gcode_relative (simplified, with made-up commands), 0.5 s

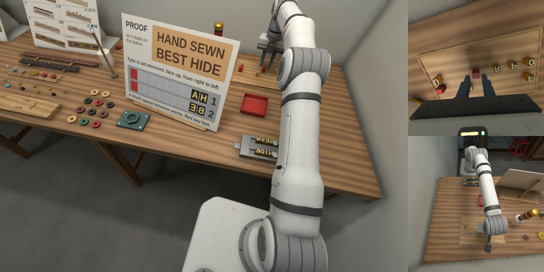R 780 107 49, 0 0 -100, -13 -99 0, 26. Base. Camera -8 170 541, 54 16 -83, 29 -96 0

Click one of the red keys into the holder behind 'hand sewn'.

G91 G1 X1.5 Y-0.6 Z-16.8 A-0.1 B-0.1 C-0.5 S26.1
